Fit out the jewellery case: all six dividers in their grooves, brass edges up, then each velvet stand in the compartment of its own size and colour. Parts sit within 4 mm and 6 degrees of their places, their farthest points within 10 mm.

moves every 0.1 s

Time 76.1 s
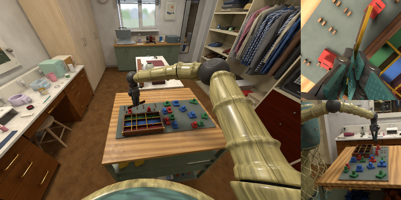C539 R471641415501600502558501419004e566547356

R532498473500465499500
R532499473500465499500
R531502474500465499500
R531505474500465499500
R531507473500465499500
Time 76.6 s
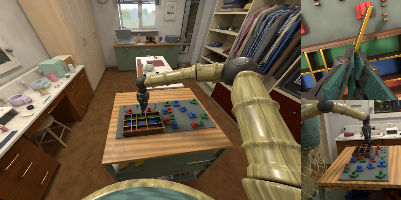C539 R488642401501600505596501471004e588545351

R531508473501466499500
R532511473501471499500
R531514474501476499500
R522516481501486500500
R512516489500495500500
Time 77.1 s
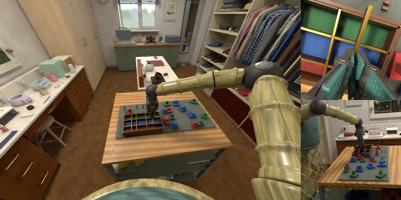C539 R502648389499600507599500512004e606547346

R504510496
hold
R500499500500500500500
hold
R500500500
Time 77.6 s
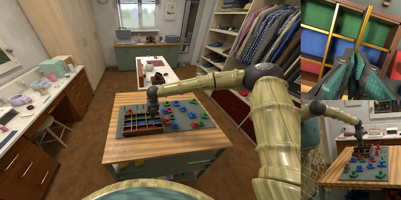C539 R503650388499600507599500513004e608548345

R500502501
R500504501
R500506500
R500506499
R500505498
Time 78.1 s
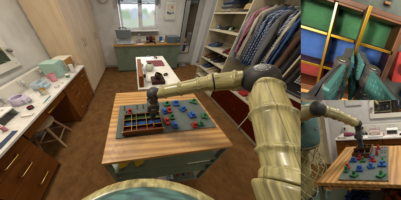C539 R504653388499600507599500513004e607549346

R500503498
R500503498
R500503498499500500500
R500504499497500499500
R500505500495500499500
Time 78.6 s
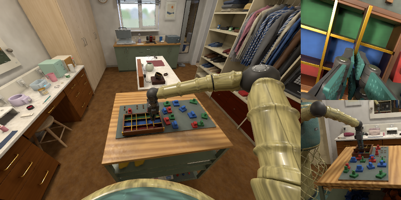C539 R504654388500600504599500513004e607550346

R500505500
R500504500498500500500
hold
hold
hold
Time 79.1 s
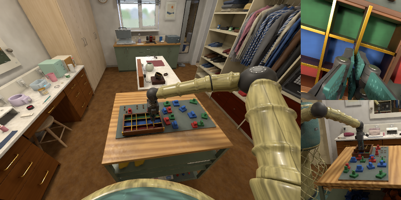C539 R504656388500600501599500513004e606552347

R499505500
R500510500
R500512500
R500512500
R500511500
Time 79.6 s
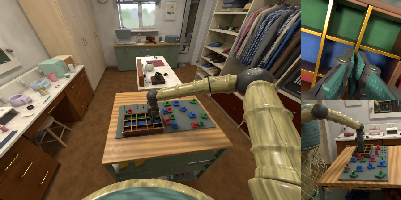C539 R504661388500600501599500513004e605554348

R500508500
hold
hold
R500502500
R499503500
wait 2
